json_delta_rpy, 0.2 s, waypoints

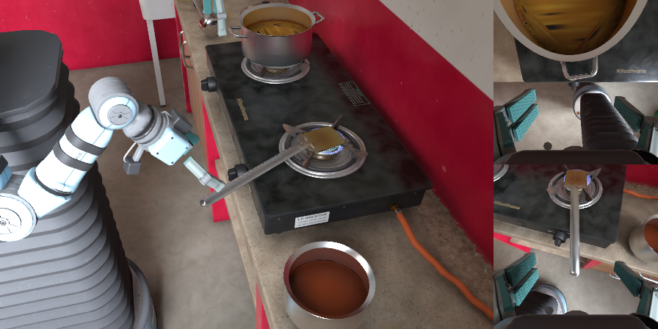R 445 -226 169, 57 16 -81, 27 -96 0, 120. L 552 212 238, 0 0 -100, 0 -100 0, 120. Camera 380 -860 739, 16 73 -67, 97 -23 -1

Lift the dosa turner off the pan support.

{"right": {"position": {"x": 4.6, "y": 1.0, "z": -10.2}, "rotation": {"roll": 0.0, "pitch": 0.0, "yaw": 0.1}, "grip": 0.67}, "left": {"position": {"x": -0.1, "y": -0.1, "z": 0.0}}}
